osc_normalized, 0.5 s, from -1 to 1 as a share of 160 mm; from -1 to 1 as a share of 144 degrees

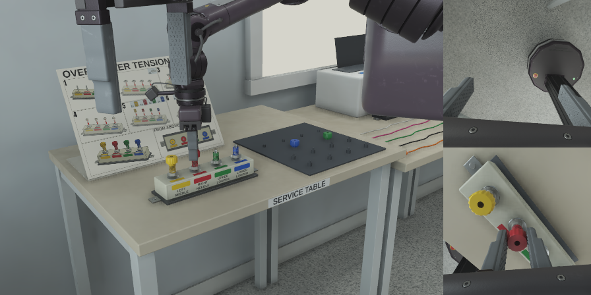R 530 -103 941, 0 0 -100, 44 -90 0, 24. L 286 394 1220, 0 0 -100, 0 -100 0, 110. Base. Camera 38 742 1308, 42 -84 -34, -90 -43 -3

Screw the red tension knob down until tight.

[-0.002, -0.001, 0.000, -0.001, 0.000, -0.118, 1.00, 0.000, 0.000, 0.000, 0.000, 0.000, 0.000, -1.00, 0.000, 0.000, 0.000]
